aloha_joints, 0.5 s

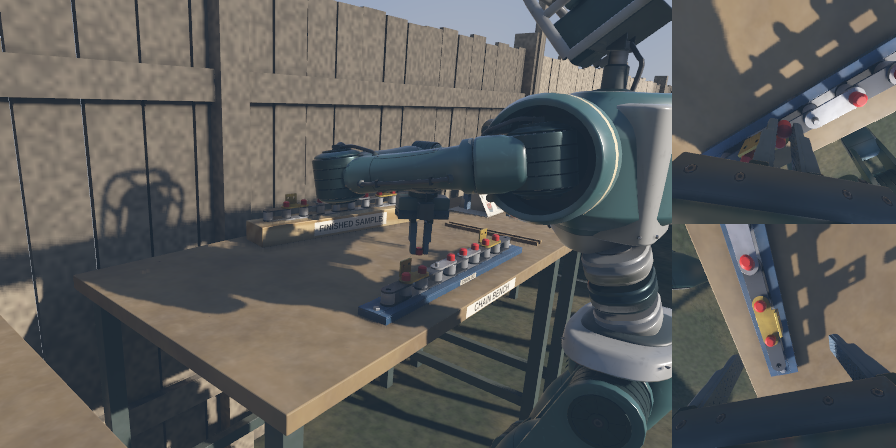R joints 82 76 -81 121 -90 93 -46, 368 -332 142, -1 0 -100, 100 1 -1, 110. L joints 80 19 -87 109 -99 93 45, 366 9 98, 0 -1 -100, -71 -71 1, 18. Torso joints 420. Base. Camera -188 912 417, 65 -72 -25, -74 -67 3
[1.393, 0.330, -1.513, 1.905, -1.729, 1.618, 0.779, 0.16, 1.438, 1.334, -1.405, 2.108, -1.573, 1.627, -0.809, 1.00, 0.420, 0.000, 0.000, 0.000]

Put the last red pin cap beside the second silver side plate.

[1.396, 0.214, -1.512, 1.907, -1.722, 1.635, 0.894, 0.00, 1.438, 1.335, -1.405, 2.108, -1.572, 1.627, -0.809, 1.00, 0.420, 0.000, 0.000, 0.000]
